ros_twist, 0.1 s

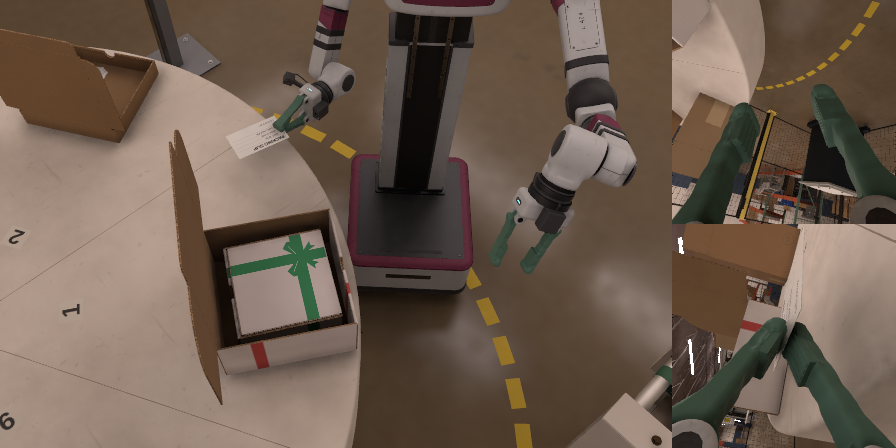R 174 -349 62, 79 -62 2, 1 -2 -100, 0. L 627 104 290, 44 -31 -84, 0 94 -34, 44. Camera 1183 -148 1272, -53 -4 -85, -6 100 -1

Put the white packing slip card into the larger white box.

right_twist: {linear: {x: 0.090, y: -0.129, z: 0.171}, angular: {x: 0.06, y: -0.03, z: -0.36}}
right_gripper: {position: 0.000}
left_twist: {linear: {x: 0.000, y: 0.000, z: 0.000}, angular: {x: 0.00, y: 0.00, z: 0.00}}
left_gripper: {position: 0.044}
